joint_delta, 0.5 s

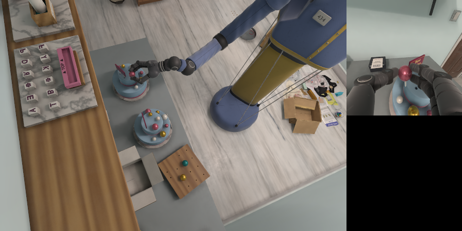R joints 5 21 9 104 44 -54 87, 762 -736 280, 57 -71 -41, -77 -64 4, 25, tips 0 -24 176, 15 22 177, -15 24 178. Torso joints 935. Base. Camera 1157 -250 1262, -31 -13 -94, -57 82 7

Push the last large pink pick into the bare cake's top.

R511476524491584542530485t500521492i500486495m500481493 T499 B500500500
